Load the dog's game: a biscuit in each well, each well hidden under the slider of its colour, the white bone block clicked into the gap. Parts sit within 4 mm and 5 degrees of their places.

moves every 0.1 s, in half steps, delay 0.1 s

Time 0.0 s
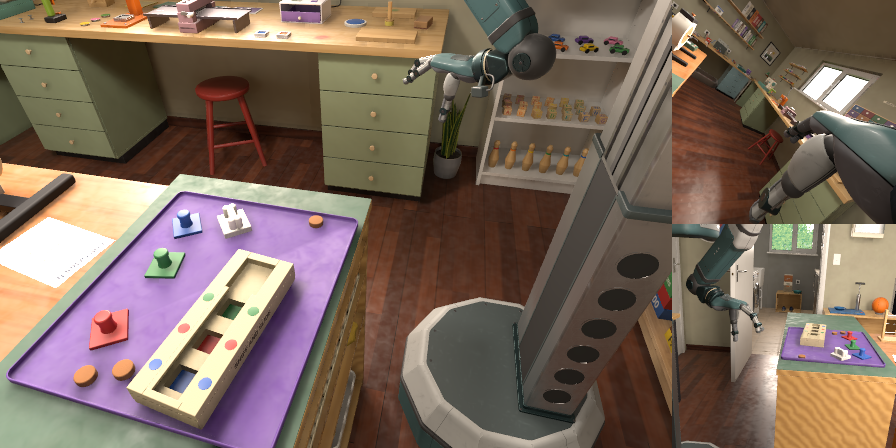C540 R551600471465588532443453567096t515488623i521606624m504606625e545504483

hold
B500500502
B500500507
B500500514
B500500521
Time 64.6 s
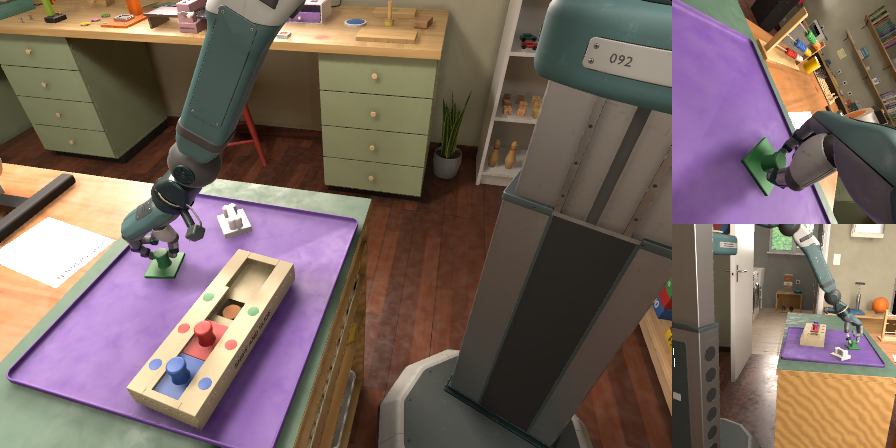C540 R421636389497597523401500490011t515527625i515562625m506543573e501512374

R500500500t501505499i501494499
Rm500500497
R500500500497502500500
R500500503490514500500m500500497
R500500503482524499500
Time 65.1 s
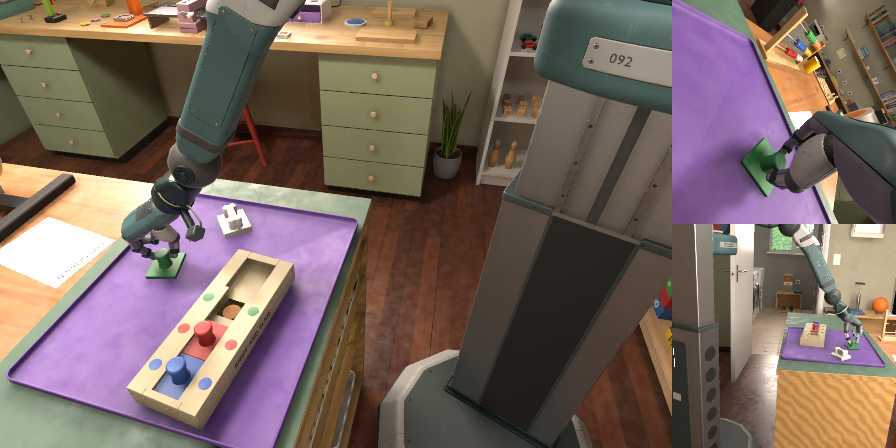C540 R421636389498598522400500491010t515527625i516562626m506544570e501512374

R501500504476532501500
R499500506474536502500
R499500506472538503500
R501500504474538505500
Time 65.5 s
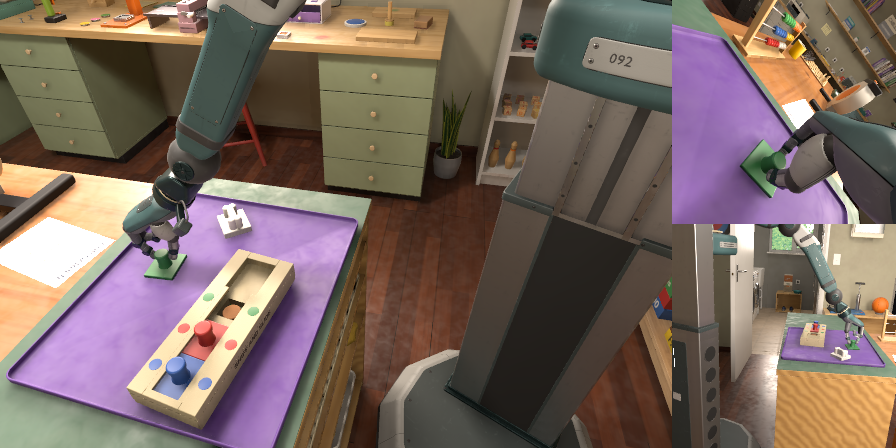C540 R421636389500600504401499515010t515527624i516562626m506544568e502513375

R504500505473538508500
R504500505474538509500
R504500505476534511500
R502498503480530510500
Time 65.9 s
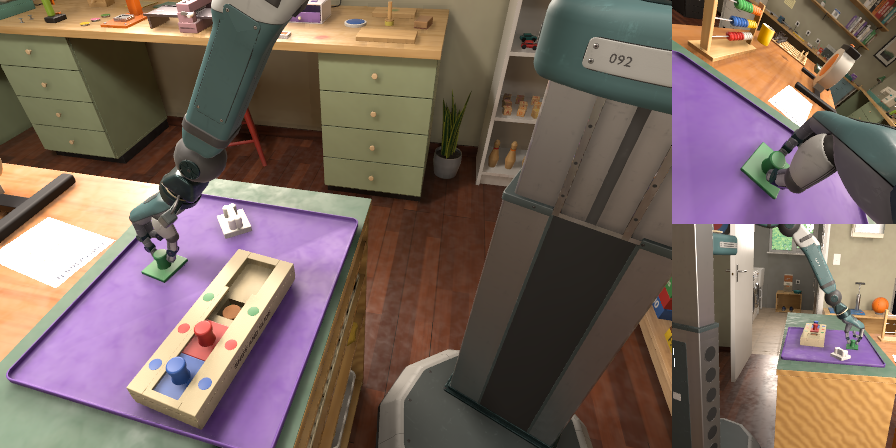C540 R421636389493599486409499542010t515527624i516562626m506544568e502512377

R502480503488518507500
R506458501497504502500
R520440493504496502500
R542434483507492502500
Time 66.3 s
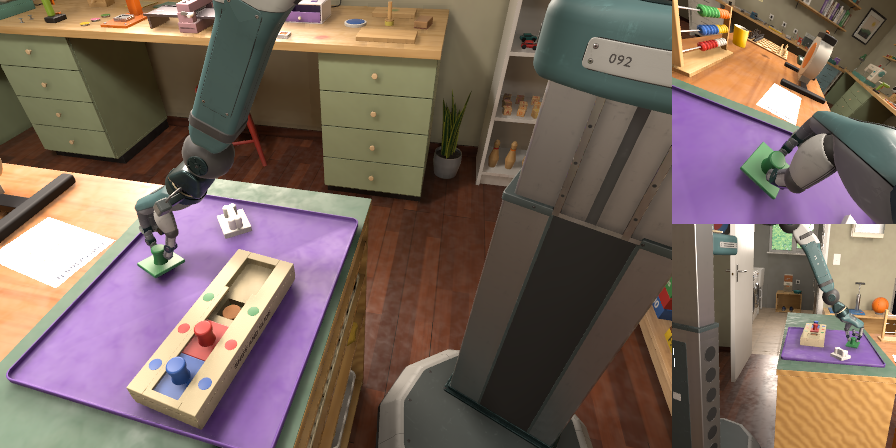C540 R422630389487597480414499551010t515527624i516562626m506543568e501503377

R565446473508488501500
R583464467508488501500
R590482463508488501500
R592494462510486503500
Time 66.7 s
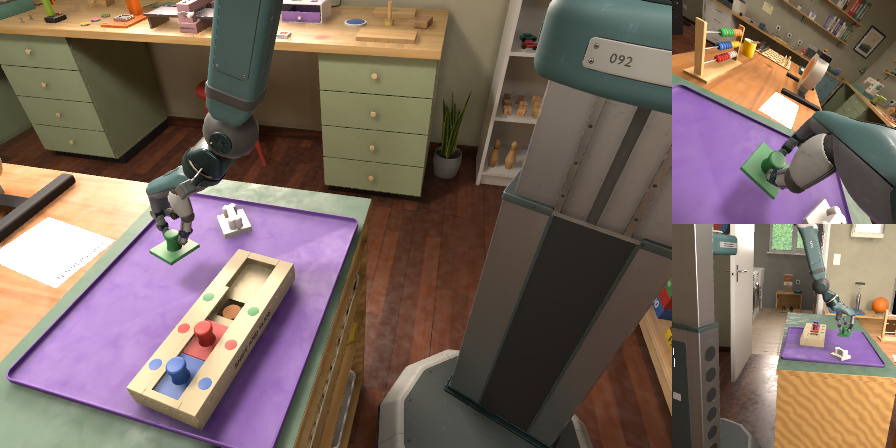C540 R439620383486598485410494543010t515527624i516562626m506543568e502487376

R589500462510486503500
R588504463508488501500
R580504466508488501500
R571508471507490502500
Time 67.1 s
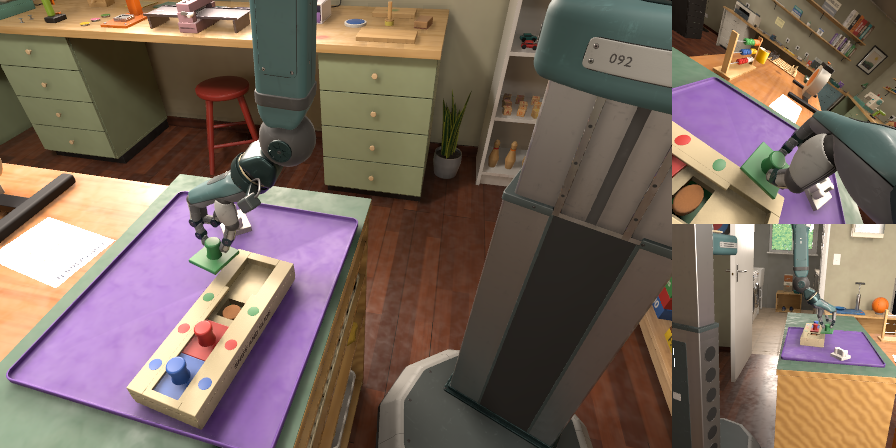C540 R457620376485598491407489534010t515527624i516562626m506543568e502484373

R553514477506492501500
R535518483506492501500
R516512491
R505504496
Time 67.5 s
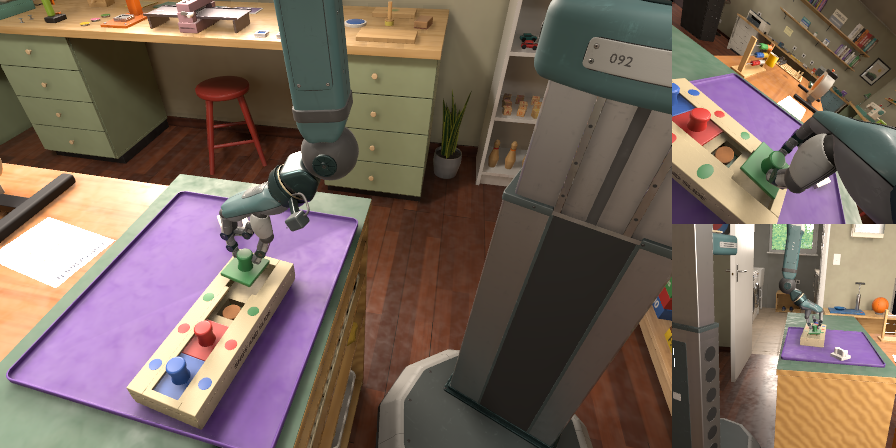C540 R465622373484599494405487529010t515527624i516562626m506543568e501487372

hold
hold
R501504502498502504500
R501508502497504510500
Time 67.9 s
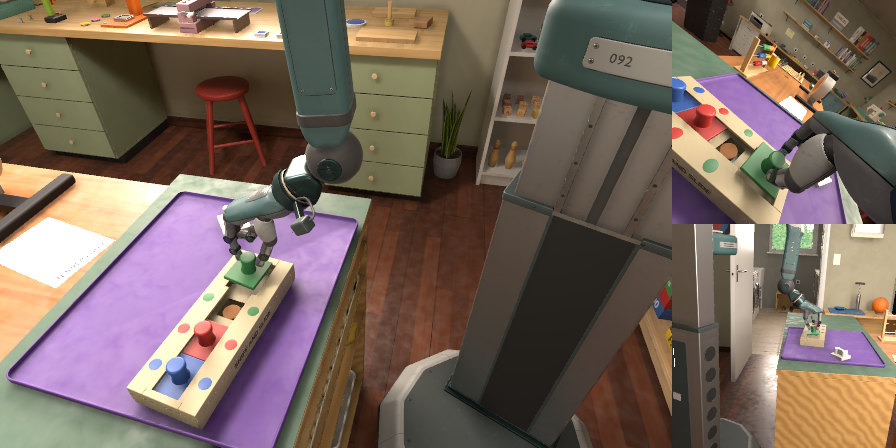C540 R466623373482598493406485530010t515527624i516562626m506543568e501487372

R501510502499504508500
R500508500
R502506499
R503504500
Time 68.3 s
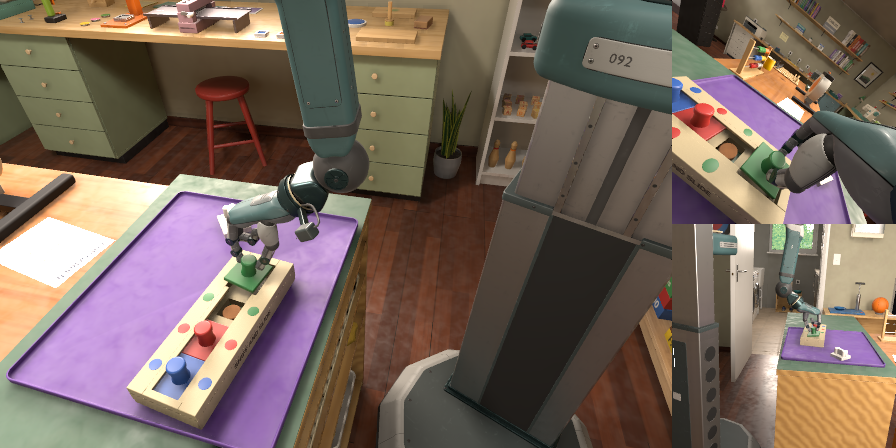C540 R466625373479598493406482531010t515527624i516562626m506543568e501491372

R503502500499500498500
R503500500499500496500
R501502502500500490500
R497504502499498486500
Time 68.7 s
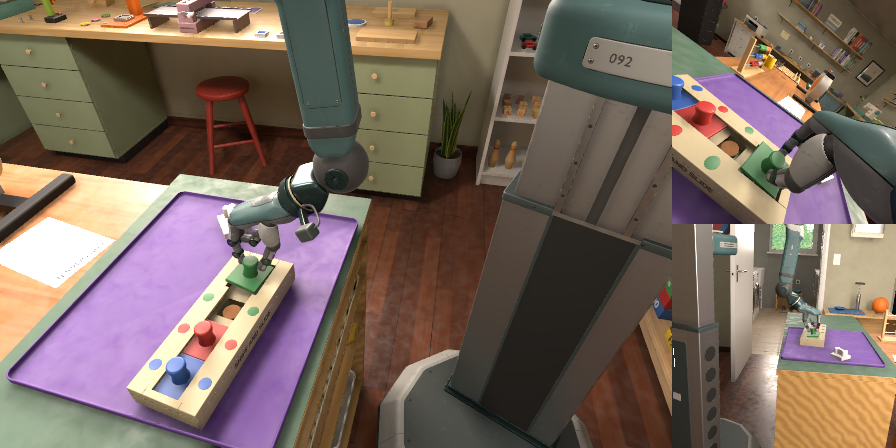C540 R466625373483598493406486531010t515527624i516562626m506543568e501490372

R494508502499498486500
R493510500499498486500
R494512499499498488500
R495512496
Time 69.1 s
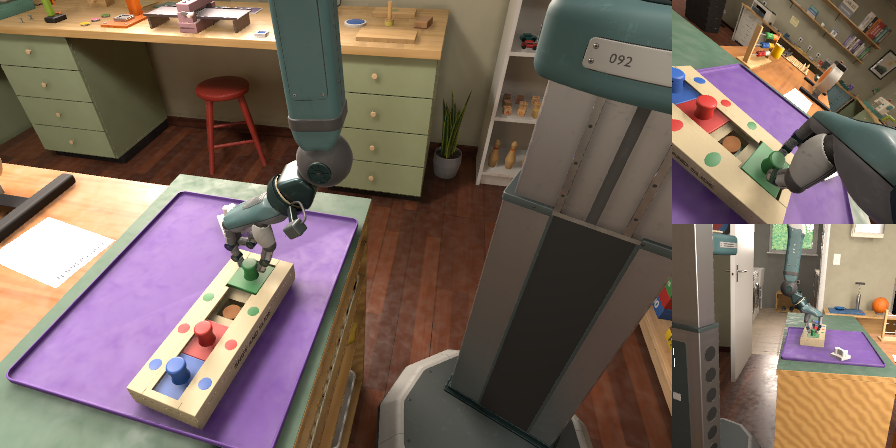C540 R465627373493599492405496530010t515527624i516561626m506543568e501489372

R498508497
hold
hold
R494500482497500502500
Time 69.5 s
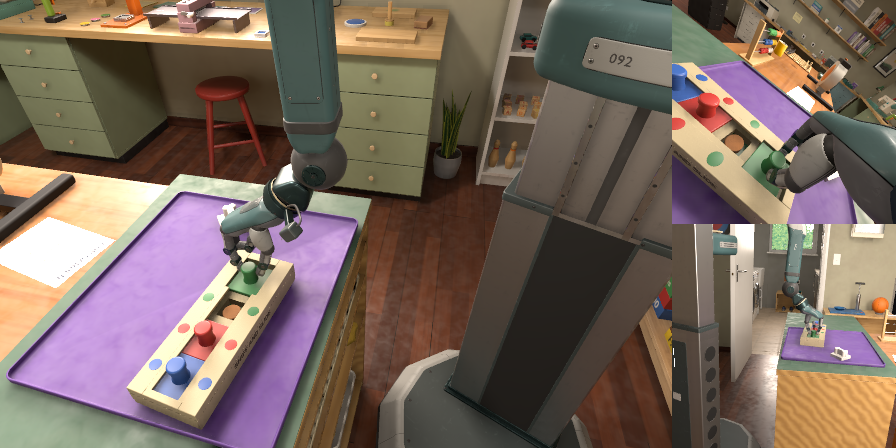C540 R465628373493599491405496530010t515527624i516562626m506543568e501489372

R486502463492500503500
R479502446490500503500
R475500438490500503500
R478500449490500503500
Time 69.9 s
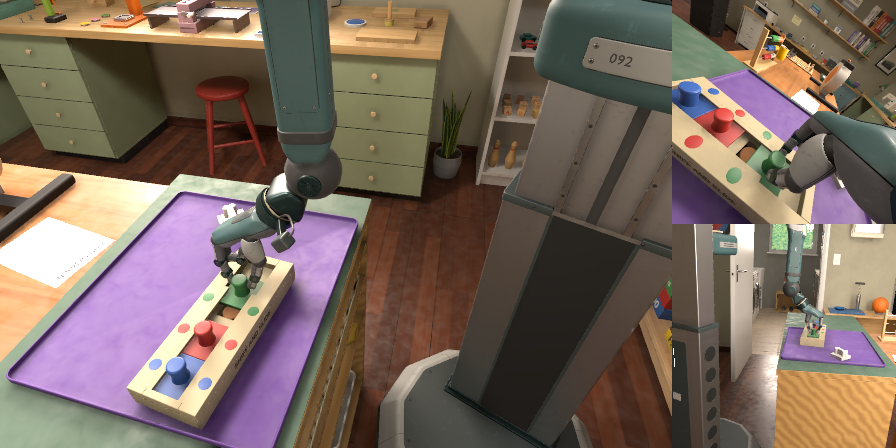C540 R461629363491599485405496530010t515528624i516562626m506543568e500490365

R485500461494500502500
R491500479
R497500492498500501500
Rt502506499
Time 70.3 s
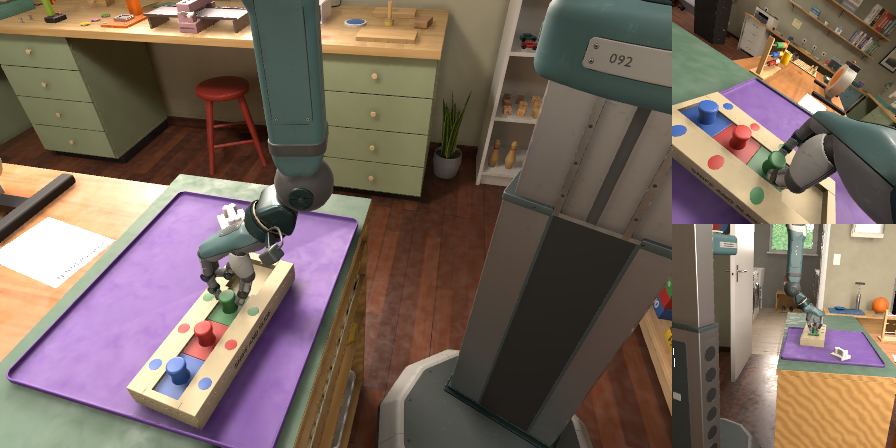C540 R459629358490598482405496530010t514528624i516561626m506543568e499491362

hold
Rt502505499m500500499
Rt500502500i500499500
R499498498t500499500i500501500m500500501
Rt500496500i500503500m500500501
R500498500503498500500t501495500i500505500
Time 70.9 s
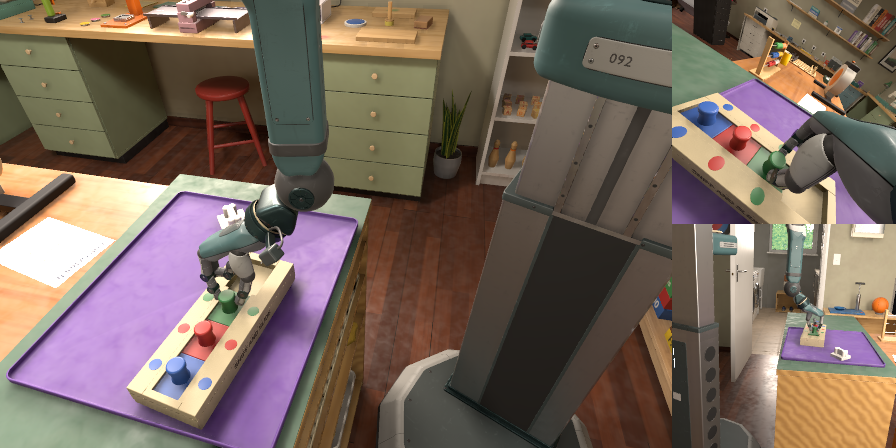C540 R459628358490598482405496530012t514526625i515563626m507544568e499491362

R499492506511488501500t501488499i500514499m500500502
R496486518521478504500t501493500i500511500m500499503
R493484543530474507500t500497500m500499503
R490490566537474509500m500500504
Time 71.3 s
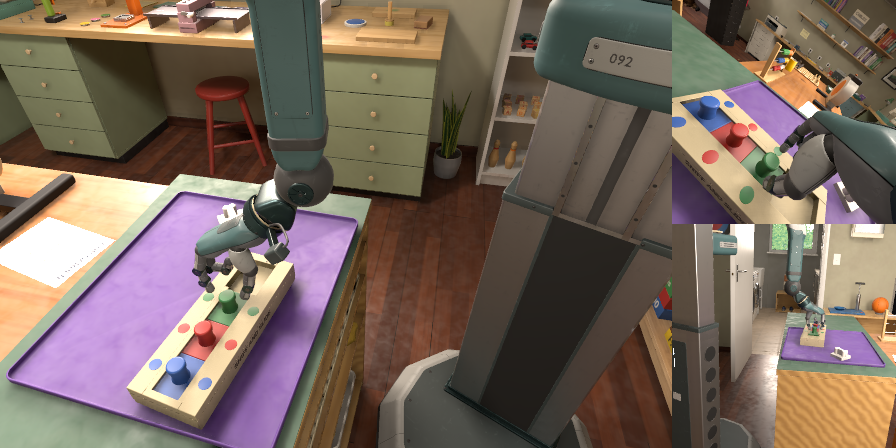C540 R458626362489599495402490516027t515517624i515575626m507543571e500489364

R486496584540476507500t500501500
R484498591539478505500
R483500593540482502500
R486500594540482502500
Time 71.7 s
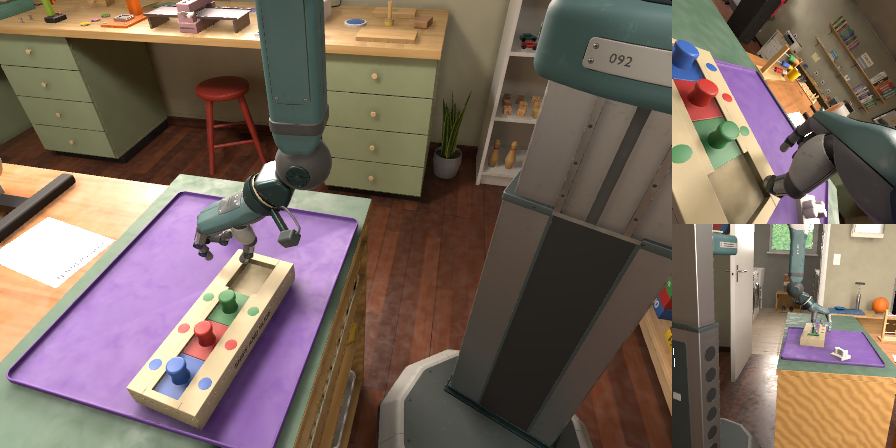C540 R454625381484597521401484496026t515518624i515576626m507543574e501491374

R485500595541482501500
R486502594541482501500
R487504591540484500500
R487506585539484498500
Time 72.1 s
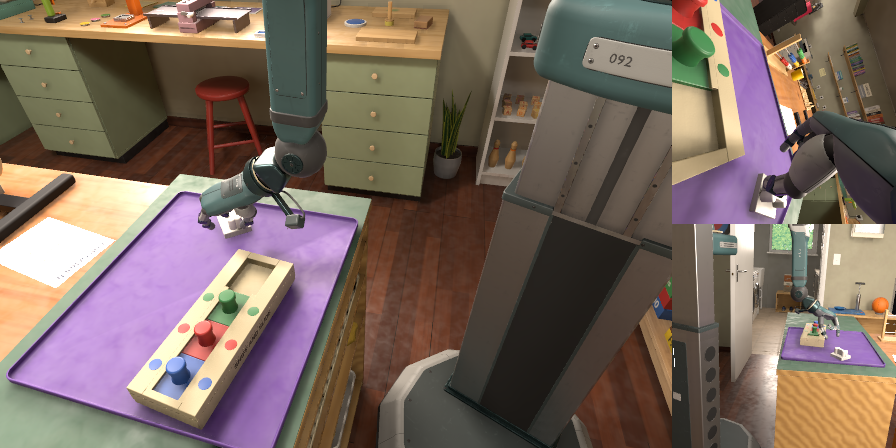C540 R451625402479587545403488479026t515518624i515576626m507543574e503494383

R489510574538484496500
R492514562535484496500
R494520542530486497500
R498524524523488497500
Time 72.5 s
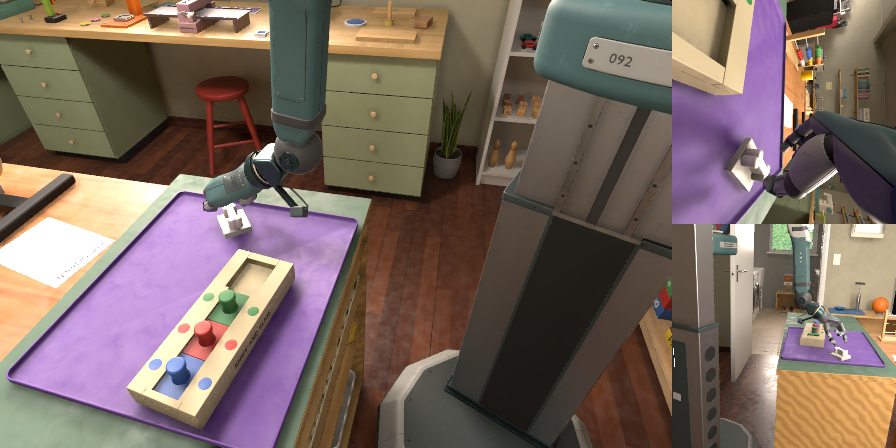C540 R449628415475573563406497466026t515518624i515576626m507543574e505501388

R500516510513492497500
hold
hold
hold
R499512498501500502500t500512500i500486499
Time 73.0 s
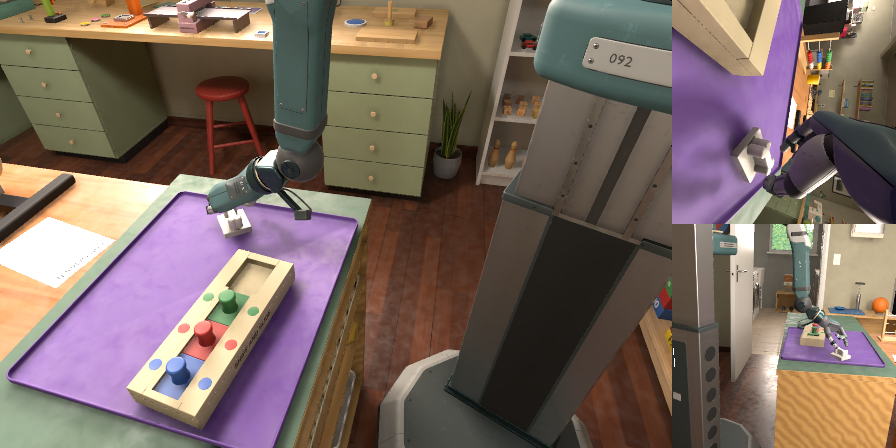C540 R449630417473570566407500462026t515518624i515576626m507543574e505504389

R499522498
R502526499503498500500t500512500i500486500
R502524499t500511500i500495500
R502516499t500503500i500495500
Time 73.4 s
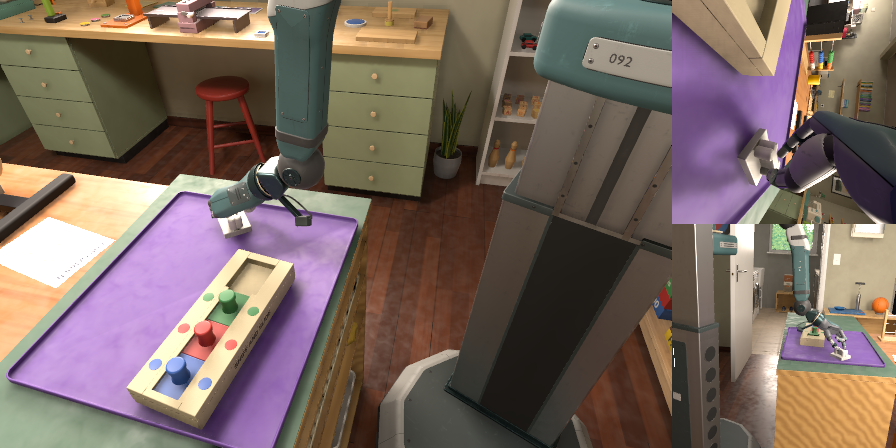C540 R448635417472569567408500462005t515532625i515561626m507543574e505509389

Rt500504500i500496500
Rt501502499i501496499
Rt501504498i501496498m500500497
Rt501506498i501493498
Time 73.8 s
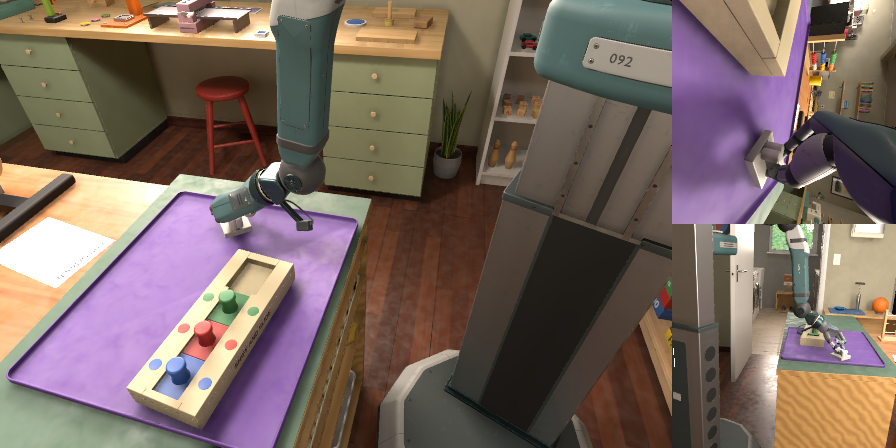C540 R448635416472569567408500462003t515533625i516559626m507543574e505510388

Ri501494499m500500497
R500500500498502501500m500500497
R498498501488508497500
R497498502474516492500
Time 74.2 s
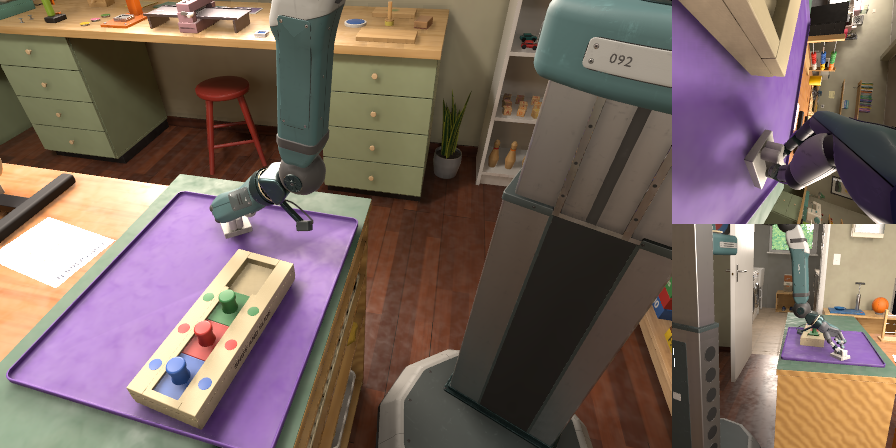C540 R448635416474571565407499464002t515533624i516558626m507543569e505509389

R496496505464524490500
R495496506461528489500
R495496506463530491500
R496498505462534494500
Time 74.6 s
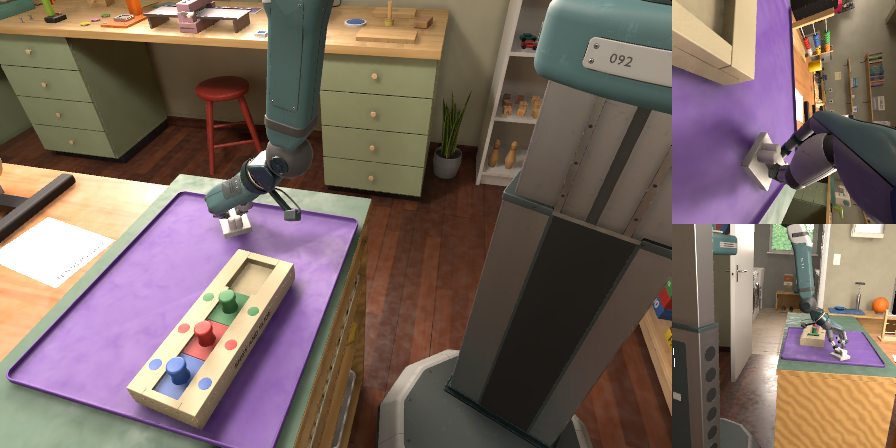C540 R448635417491587548402499483002t514533624i516558626m507543569e505504390

R496498505465536497500
R498498507466536498500
R498498507468536502500
R498498507470538503500
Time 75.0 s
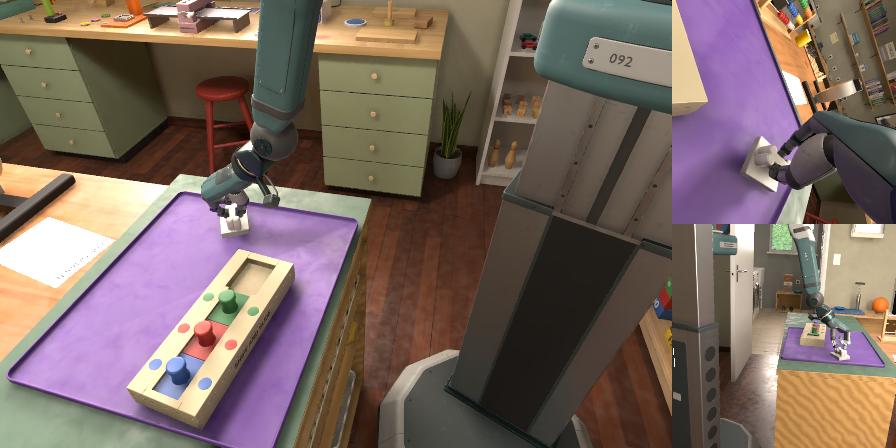C540 R448635417501596528400499506002t514533624i516558626m507543569e506502392

R499500506471538505500
R500500507472540506500t502505499m500500499
R502500506472540509500
R504500505474540512500
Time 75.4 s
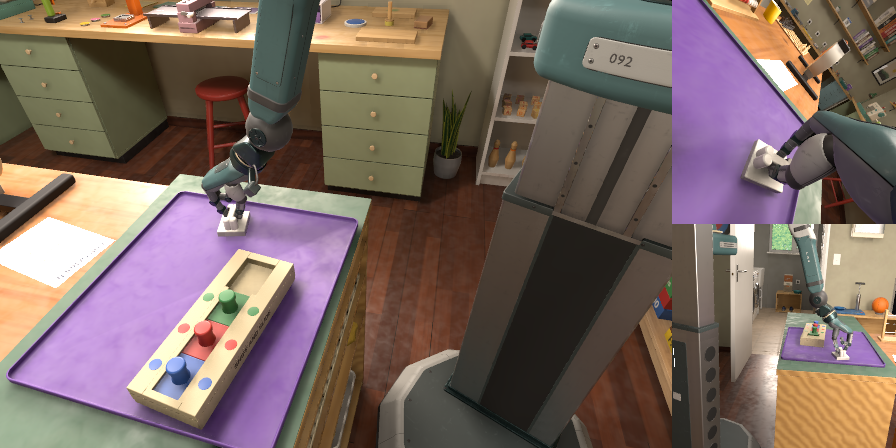C540 R448635417502600506406500534003t514533624i516558626m507543569e507501394

R504500505475540514500
R504500505477540515500
R504500505476540518500
R505502504476538518500
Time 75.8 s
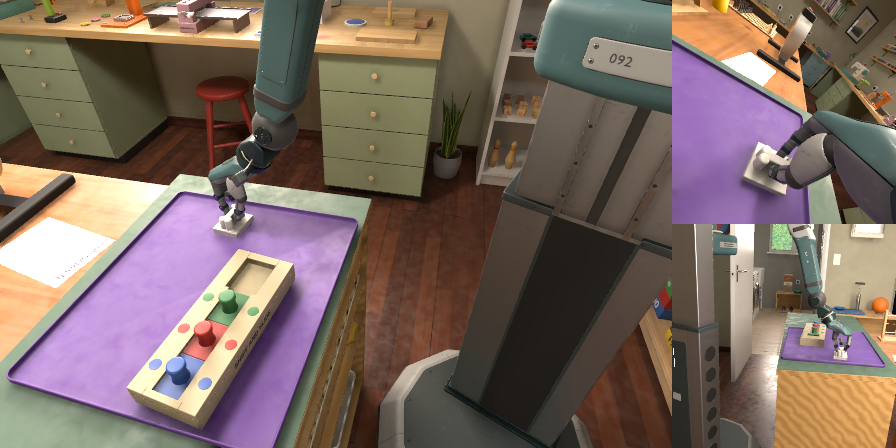C540 R448635418490599489420499560003t515533624i516558626m507543568e508502395

R505502504479538521500
R507502502478536524500
R507502502481534525500
R506498501483528523500
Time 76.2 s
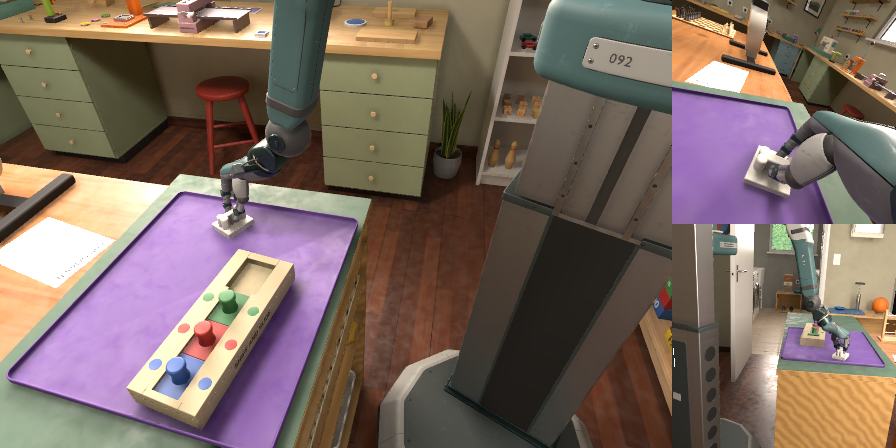C540 R448635418470593478440500580003t515533624i516558626m507543568e508504396

R503480500491516514500
R502460496
R509440478504494499500
R516432455506486498500
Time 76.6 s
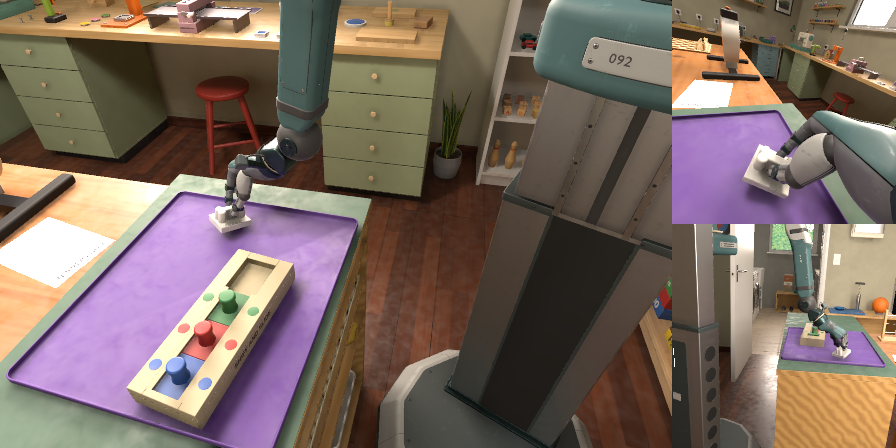C540 R449629417460589476448499585003t516533624i516558626m507543568e508497396

R525444431509480498500
R530466414509478498500
R533484404509476498500
R534494403509474498500
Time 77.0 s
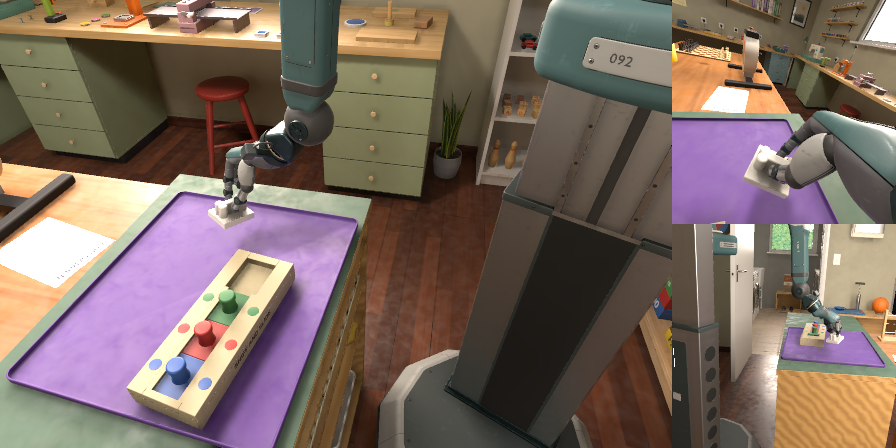C540 R456619400465591477435494575003t516533624i516558626m507543568e506487389

R533500404509474498500
R532502407509474498500
R528504415507476500500
R524506423507478500500
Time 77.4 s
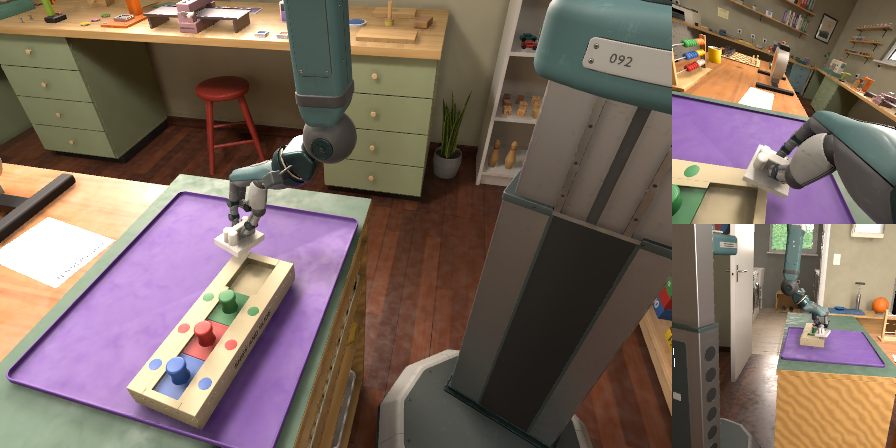C540 R463619382470593477422490561003t516533624i516558626m507543568e503486379

R519512440507482500500
R514516459504486499500
R506512478503492500500
hold
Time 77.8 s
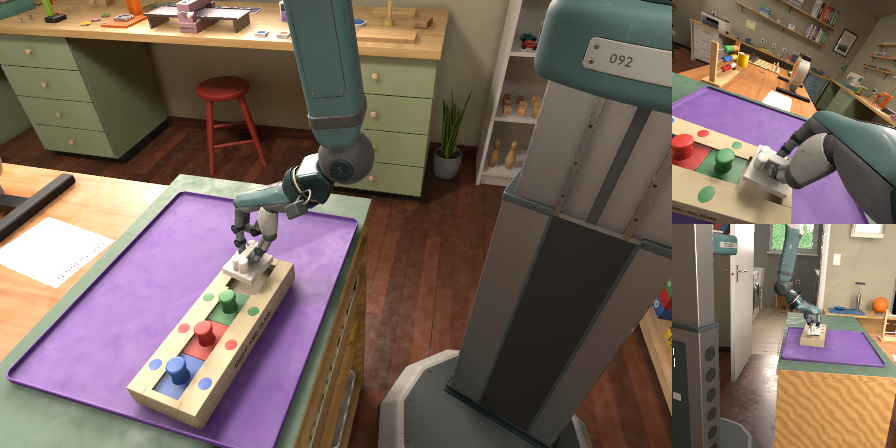C540 R466622373473594478416488553003t516533624i516558626m507543568e501489374

hold
hold
hold
R498506501507494502500t501508499i500493498
R497512502512490503500t502512497i502488496
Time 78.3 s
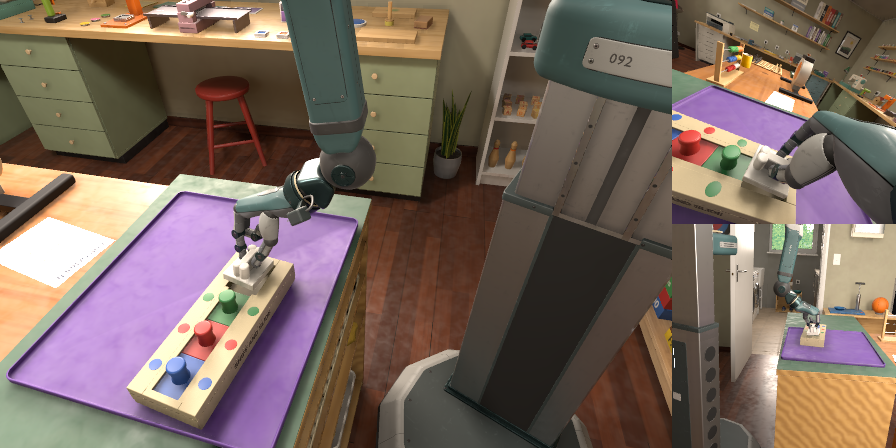C540 R466622373472594478416487552003t516533624i516558626m507543568e501490373

R498514501510492503500t502518494i503483493m500501498
R500512500t502517494m500500497
R502508499t501516495i502484494m500500497
R503502498m500500497
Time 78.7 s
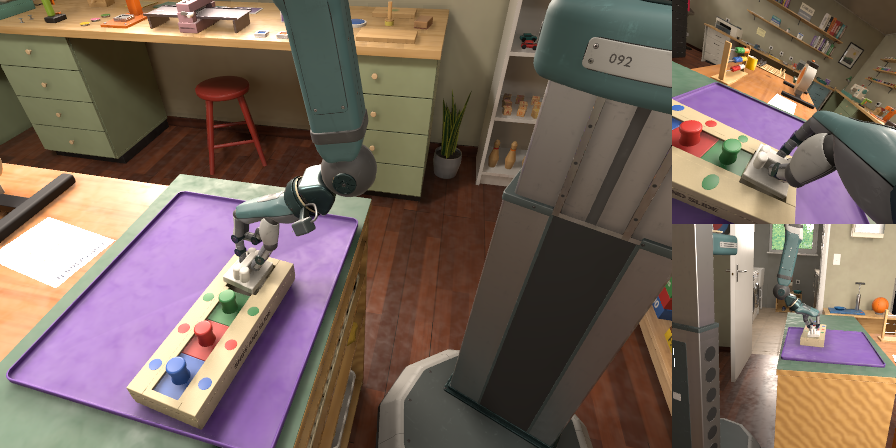C540 R466625373472594482413483547001t516534625i516558626m507544566e501493373

R503500498499500498500
R502500499499500496500
R498502501498500491500t502516494m500501499
R497504502497500487500
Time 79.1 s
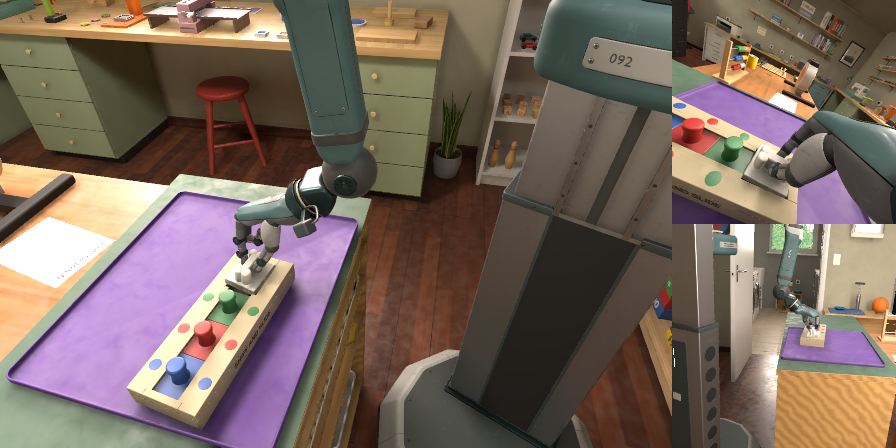C540 R466625373475595482413486547001t516534625i516558626m507544564e501492373

R494506502496500485500
R494508502496500485500
R494508502498500491500
R497506502
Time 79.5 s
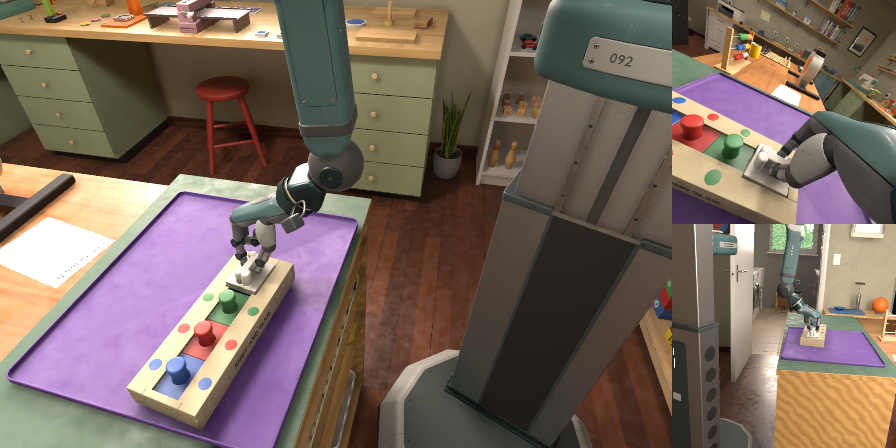C540 R465627373483597480412495548002t516534624i516558626m507545563e501490373

hold
R498500501500500500500
hold
R500500500
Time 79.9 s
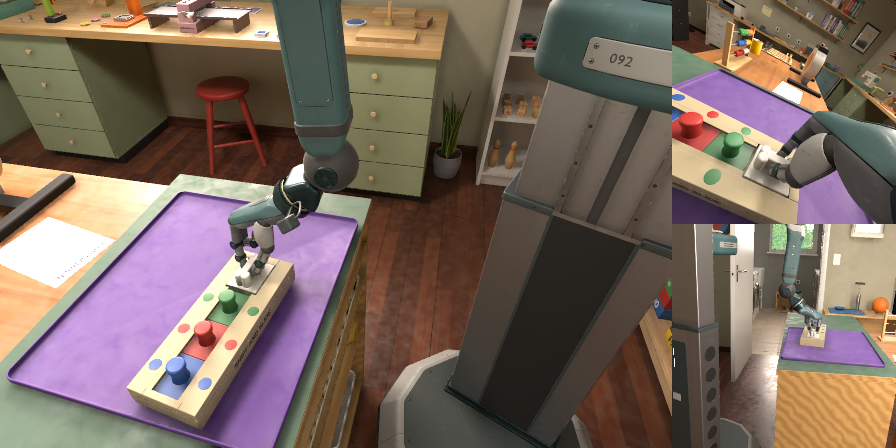C540 R465627373484597480412495548002t516534624i516558626m507545563e501491373

Rt502521492i504479491
R500506500t504535483i507466481m500500501
R500512500t507546472i511456468
R498514501i511456468
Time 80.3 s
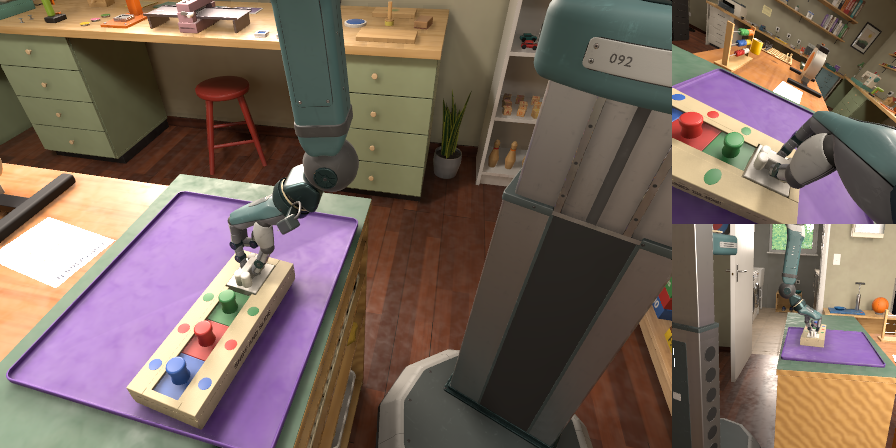C540 R465628373484597480412495548001t515535624i516557625m507545564e501491373

R498518501m500500499
R498520501
R498522501t507545472
R498522501
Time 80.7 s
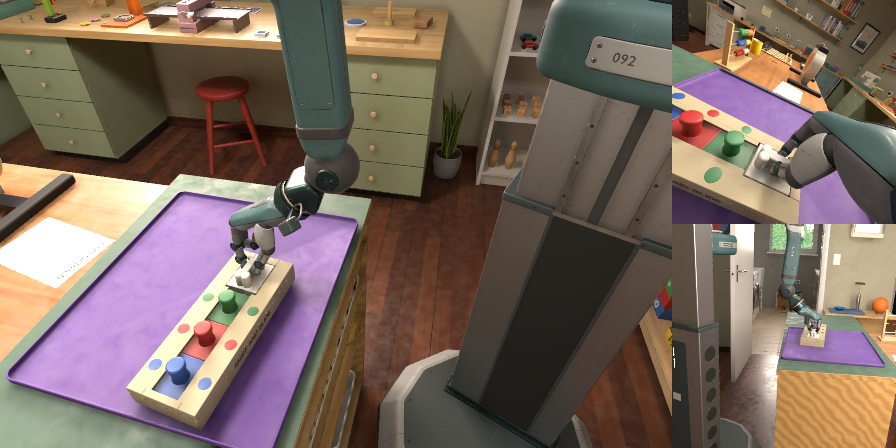C540 R466628373483597480412495548000t515536624i516557625m507545563e501492373

R498524501
hold
hold
R497524502
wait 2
R496502501
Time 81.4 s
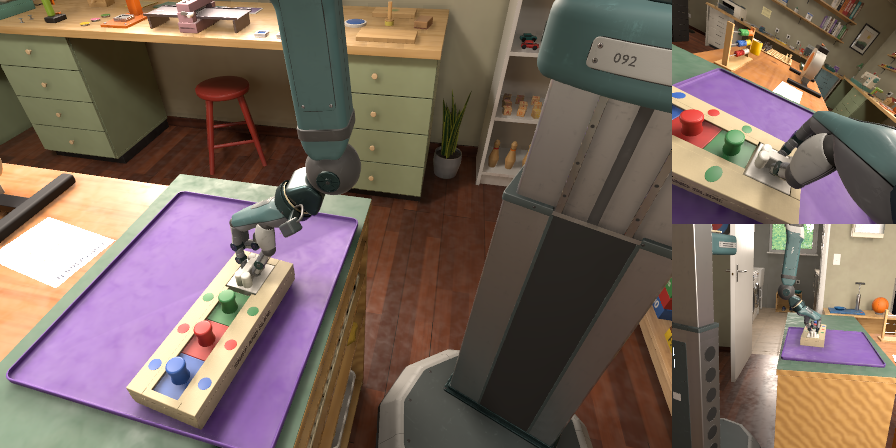C540 R466629373483596480412494548000t515537623i516558625m507545563e501492373

R496500501
hold
hold
hold
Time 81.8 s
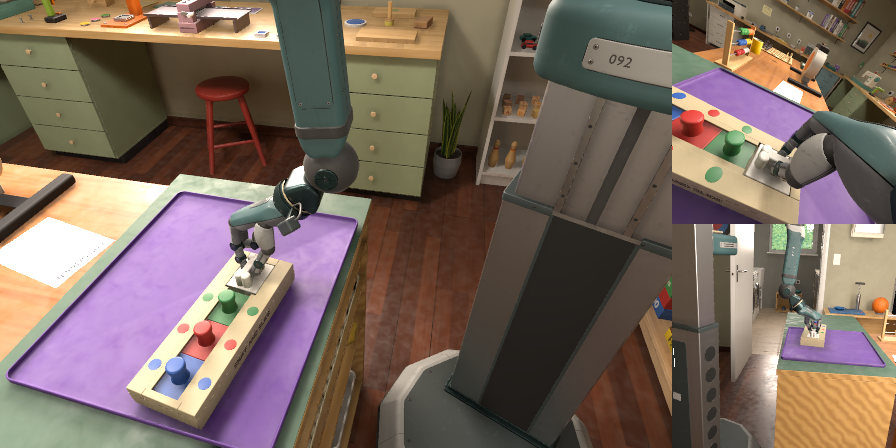C540 R466628373484597480412495547000t515536623i516558625m507545563e501492373

R497498502t506540478i509459475m500500499
R498494501t505534483i507465481
R498494501t504527488i506471486m500501498
R498494501t503521492i504478491
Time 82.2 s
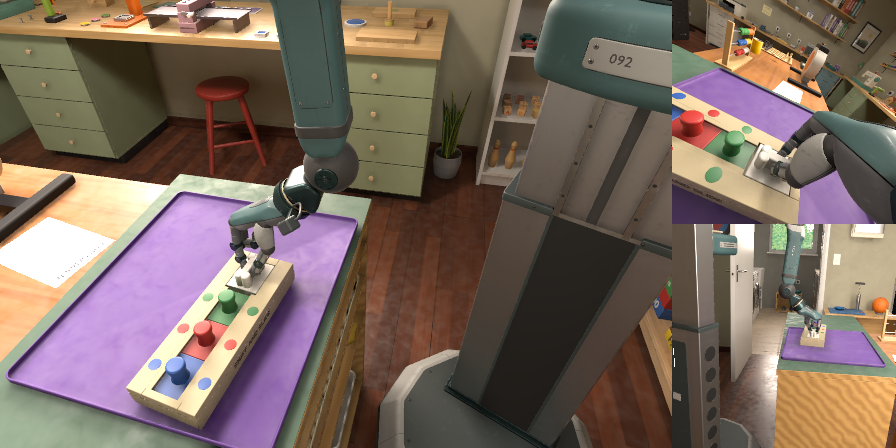C540 R465628373484597480412495548001t515535624i516558626m507545562e501491373

Rt502514496i502485495
Rt502512497i502487496m500500501
Rt502509497i502491497
Rt501504499i501497499m500500501
R500494500t500500499i500501500m500500499
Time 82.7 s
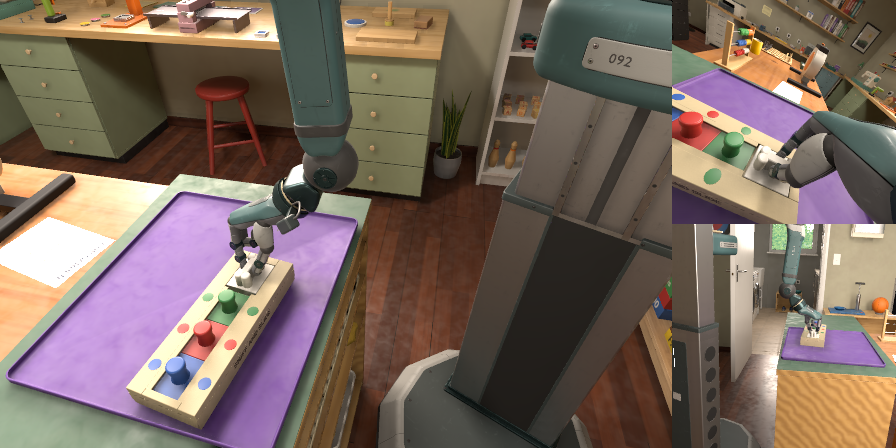C540 R465628373484597480412495548004t515533625i516558626m507546562e501491373

Rt500498500i499503500m500500499
R500494500t500496499i499505499
R502474499502498499500t500486499i499516499m500499505
R504448499503496498500t501475500i500526500m500496506
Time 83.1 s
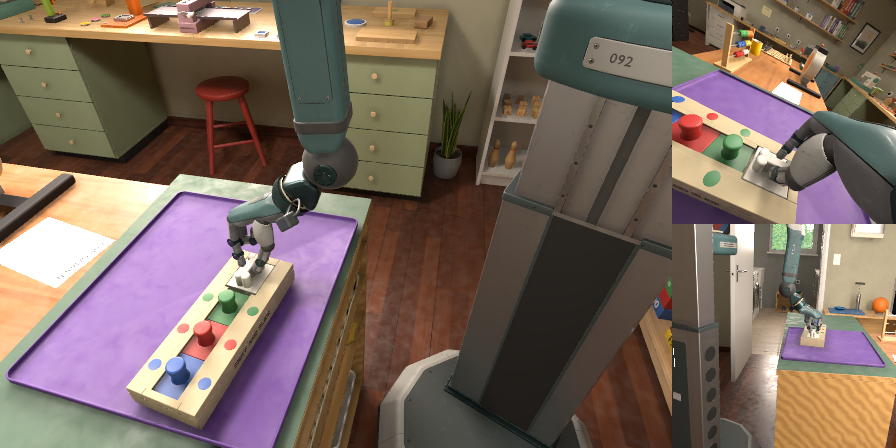C540 R465623373484597481412495547018t514524624i515569625m507545564e501488373

R519422495508488494500t501477500i500524500m500497508
R540410492516480491500t500486500i500514500m499499507
R563428487521470489500t500495500m499501506
R578458483525464486500
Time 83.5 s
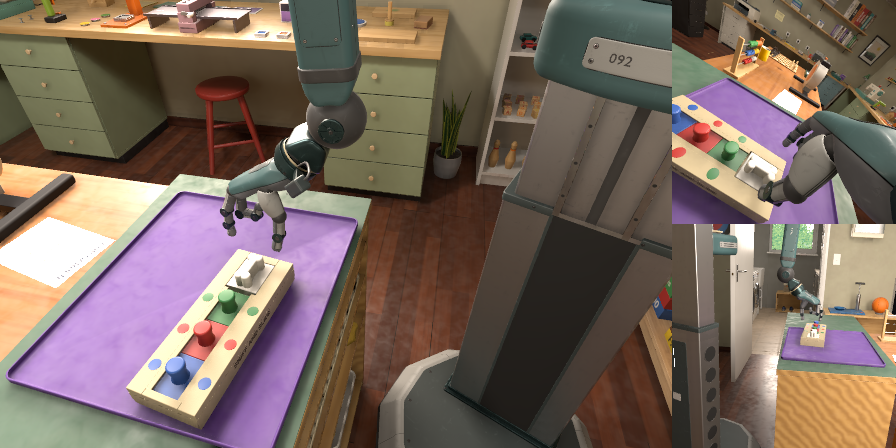C540 R473608372491599489406496534045t515505624i515588626m506543572e506470372

R570482486522468486500m500501502
R551494491514478489500
R528500494508488494500m500500501
hold
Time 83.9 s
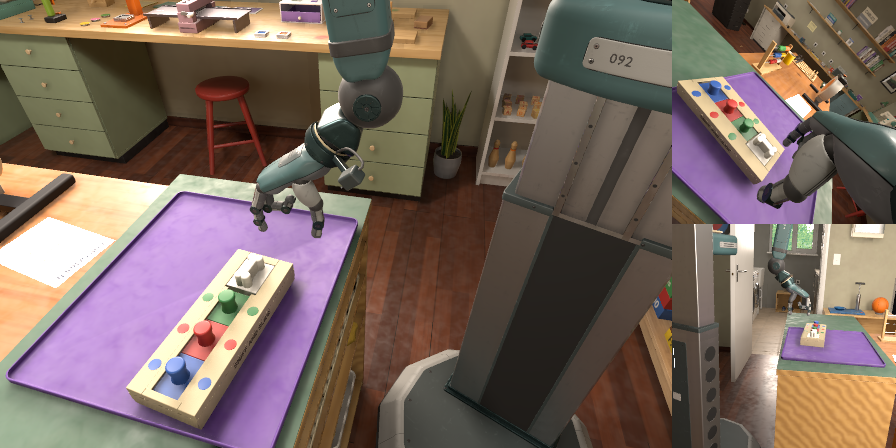C540 R485606371500600500401500517046t515505625i515588626m506544574e507465371

hold
hold
hold
hold
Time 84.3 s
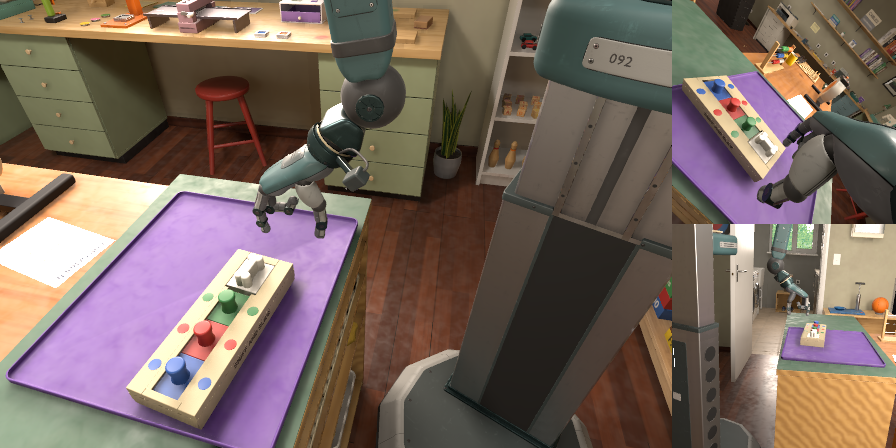C540 R485606371500600500401500517045t515505625i515588626m506544574e507465371

hold
hold
hold
hold
